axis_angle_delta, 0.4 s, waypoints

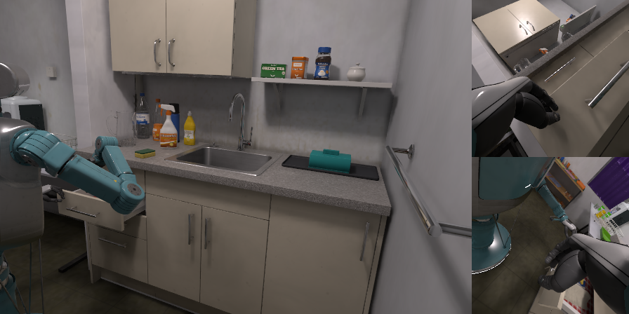R 362 -133 236, 0 -11 -99, -2 99 -11, 28, tips 15 26 124, 21 68 125, 4 69 125. L 480 239 75, 71 -28 -65, -60 24 -76, 3, tips 15 -38 124, 21 -56 125, 4 -56 125. Base. Camera -475 -1131 706, 90 37 -25, 39 -92 5

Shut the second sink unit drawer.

right position: 0.0 0.0 0.0; gripper: 2.8; thumb: 0.0 -0.1 0.1; index: 0.0 0.0 0.0; middle: 0.0 0.1 0.0
left position: 5.0 0.2 0.0; rotation: -0.18 -0.34 0.92 3.8; gripper: 0.6; thumb: 0.0 0.0 0.0; index: 0.0 0.0 0.0; middle: 0.0 -0.5 0.2
base: 0.0 0.0 0.0
